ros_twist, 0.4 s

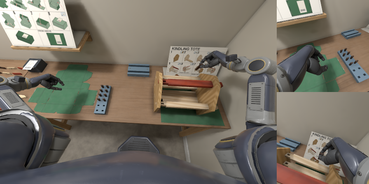R 546 -336 1178, 23 40 -89, 97 -3 24, 0, tips 15 39 124, 16 57 125, 7 45 63, -10 43 56, -22 42 51. L 415 514 1071, 0 -50 -87, -100 0 0, 9, tips 15 -30 125, 15 -63 126, 6 -44 75, -10 -40 66, -22 -39 60. Base. Head 4 60. Camera 99 5 1604, 50 3 -87, 6 -100 0

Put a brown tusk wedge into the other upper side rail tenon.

right_twist: {linear: {x: 0.052, y: -0.211, z: -0.080}, angular: {x: -0.02, y: -0.06, z: -0.01}}
right_gripper: {position: 0.000}
right_thumb: {thumb_x: 0.000, thumb_y: 0.000, thumb_z: 0.000}
right_index: {index_x: 0.000, index_y: 0.000, index_z: 0.000}
right_middle: {middle_x: 0.000, middle_y: 0.000, middle_z: 0.000}
right_ring: {ring_x: 0.000, ring_y: 0.000, ring_z: 0.000}
right_little: {little_x: 0.000, little_y: 0.000, little_z: 0.000}
left_twist: {linear: {x: 0.000, y: -0.001, z: 0.000}, angular: {x: 0.00, y: 0.00, z: 0.00}}
left_gripper: {position: 0.009}
left_thumb: {thumb_x: 0.000, thumb_y: 0.000, thumb_z: 0.000}
left_index: {index_x: 0.000, index_y: 0.000, index_z: 0.000}
left_middle: {middle_x: 0.000, middle_y: 0.000, middle_z: 0.000}
left_ring: {ring_x: 0.000, ring_y: 0.000, ring_z: 0.000}
left_little: {little_x: 0.000, little_y: 0.000, little_z: 0.000}
cmd_vel: {linear: {x: 0.000, y: 0.000}, angular: {z: 0.000}}
head: {pan: 0.00, tilt: 0.00}
